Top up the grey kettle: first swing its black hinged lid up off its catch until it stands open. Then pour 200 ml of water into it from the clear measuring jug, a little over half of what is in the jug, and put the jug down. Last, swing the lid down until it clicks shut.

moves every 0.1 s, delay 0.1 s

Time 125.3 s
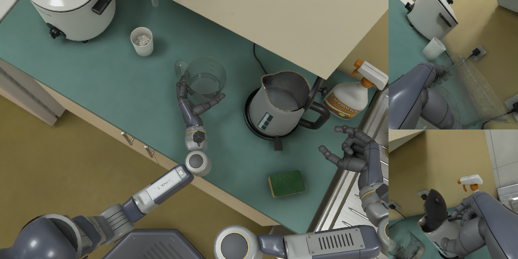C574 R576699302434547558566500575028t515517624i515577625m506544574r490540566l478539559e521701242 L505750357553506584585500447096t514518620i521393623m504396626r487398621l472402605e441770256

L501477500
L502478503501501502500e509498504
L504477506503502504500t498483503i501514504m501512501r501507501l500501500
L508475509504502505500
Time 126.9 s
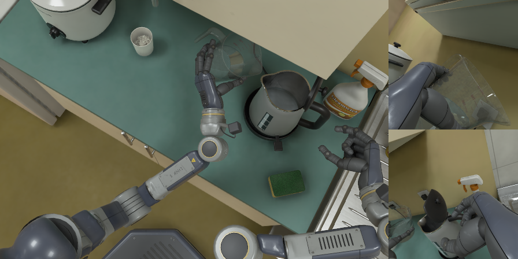C574 R576699301434547558566500575028t515517624i515577625m506544574r490540566l478539559e521701242 L521716359553511584570550449096t514521619i521393624m504398626r487400622l472403606e454763268

L508489494505501508500t500482504i500513504l499498499
L507489494504500508500
L507490494504500508500
L508490494504500508500
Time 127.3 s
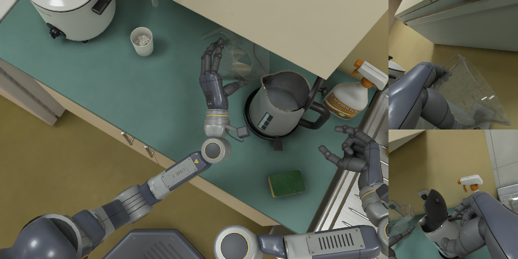C574 R576699301434547558566500575028t515517624i515577625m506544574r490540566l478539559e521701242 L524712357552512585563562453096t514521619i521393624m504399626r487400622l472403606e455762270

L508490494504500507500
L508491494504500507500
L506492495504500506500
L504493496503500505500
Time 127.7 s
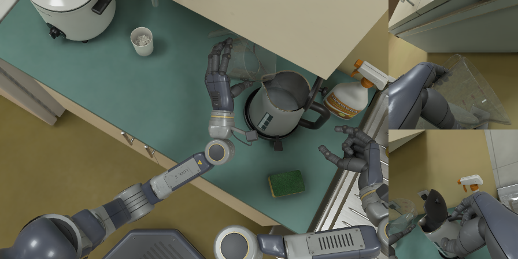C574 R576699301434547558566500575028t515517624i515577625m506544574r490540566l478539559e521701242 L528709356550513585555571457096t515521619i521393624m504399626r487400622l472403606e456761271

L503495497502500504500
L502496497
hold
hold
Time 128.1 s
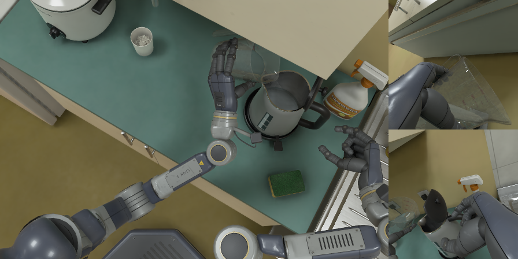C574 R576699301434547558566500575028t515517624i515577625m506544574r490540566l478539559e521701242 L530708355550513586552574458096t515521619i521393624m504399626r487400622l472403606e456761271

hold
hold
hold
hold
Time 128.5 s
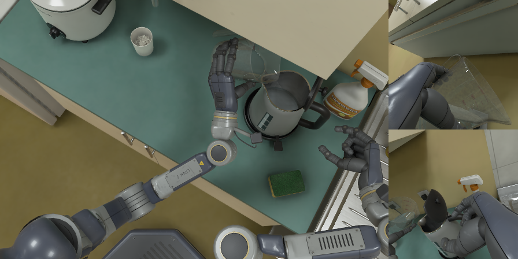C574 R576699301434547558566500575028t515517624i515577625m506544574r490540566l478539559e521701242 L530707355550513586552574458096t515521619i521393624m504399626r487400622l472403606e456761271

hold
Lt497482504i501512504l501498499
hold
hold
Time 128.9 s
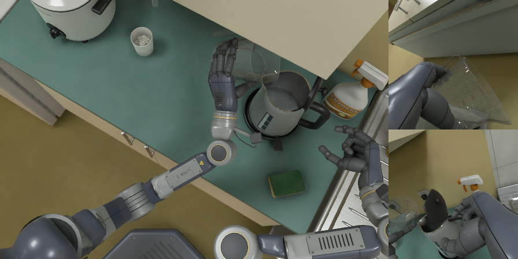C574 R576699301434547558566500575028t515517624i515577625m506544574r490540566l478539559e521701242 L530708355550513586552574458096t515521619i521393624m504399626r487400622l472402606e456761271

L500497498501501501500
L502496497502501502500i499512503m501507501r501506501l500501501
L503495497503501503500
L503495497503501504500
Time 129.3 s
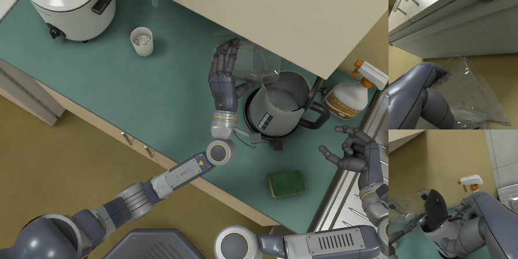C574 R576699301434547558566500575028t515517624i515577625m506544574r490540566l478539559e521701242 L530707355550513585550576459096t514521619i521393623m504399626r488400622l473402605e456761271

L504494497503501504500
L504494497504501504500l500499499
L504495497504500504500
L504495496503500504500t499482504l499493497
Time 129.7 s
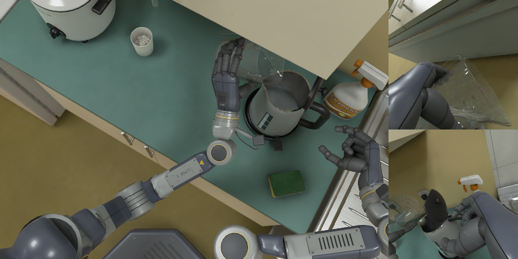C574 R576699301434547558566500575028t515517624i515577625m506544574r490540566l478539559e521701242 L532705354551512585545581462096t514522619i521393624m504399626r488401622l473402605e456760272

L504495496502500505500r500505501l499493496
L504495496503500505500
L503496496503500504500
L502496497502500503500
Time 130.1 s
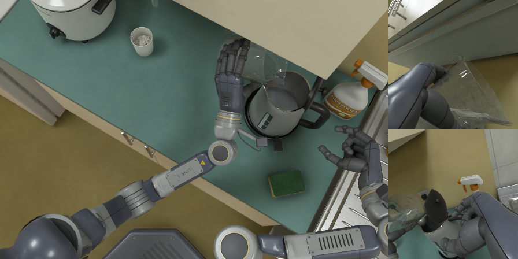C574 R576699301434547558566500575028t515517624i515577625m506544574r490540566l478539559e521701242 L535704353550512586539585466096t514522619i521393624m504399626r488401622l472395601e456760273

L502496497502500503500
L501497497502500503500
L501498498501500503500
L501497498501500503500
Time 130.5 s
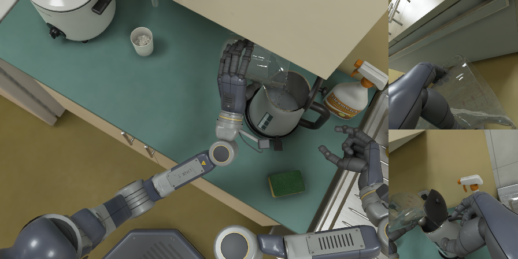C574 R576699301434547558566500575028t515517624i515577625m506544574r490540566l478539559e521701242 L535703352549512586535588468096t514522619i521393624m504399626r488401622l472395601e456760273

L501497498502500503500
L501497497502500503500
L501497497502500503500
hold
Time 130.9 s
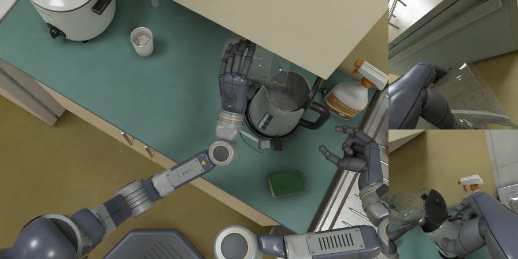C574 R576699301434547558566500575028t515517624i515577625m506544574r490540566l478539559e521701242 L536703352549512586531590469096t514522619i521393624m504399626r488401622l472395601e456760273

L500497498502500502500
L501497498502500503500
L502498498501500503500
L501497497501500503500
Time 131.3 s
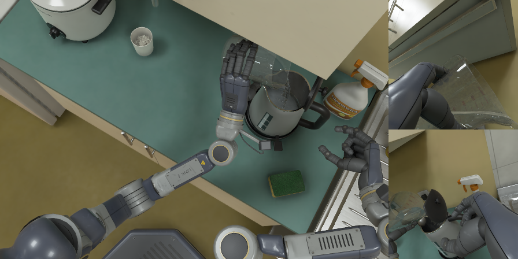C574 R576699301434547558566500575028t515517624i515577625m506544574r490540566l478539559e521701242 L537702352548512587528592471096t514522619i521393624m504399626r488401622l472395601e456760273

L501497497502500503500
L501497497502500503500
L501497498502500503500
L501497498502501502500
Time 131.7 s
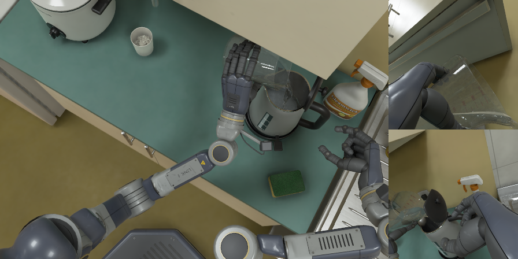C574 R576699301434547558566500575028t515517624i515577625m506544574r490540566l478539559e521701242 L538702351548513587524593473096t515522619i521393624m504399626r488401622l472395601e456760274

L501498498501501502500
L500498498501500502500
Li500511503m500507500r501504501l500499500
hold
